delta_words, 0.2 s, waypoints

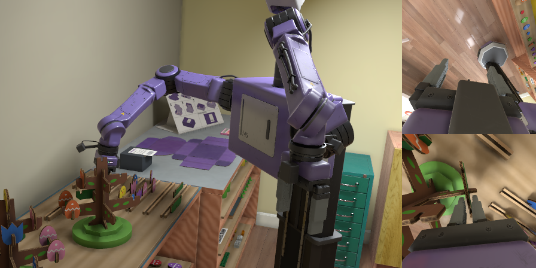R -302 652 1560, -16 98 -8, -46 0 89, 18. L 218 411 897, 0 100 0, -44 0 90, 94. Base. Camera 1560, 2 27 96, 100 -6 0

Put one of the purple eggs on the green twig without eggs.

R up 3 L right 0 B500500500
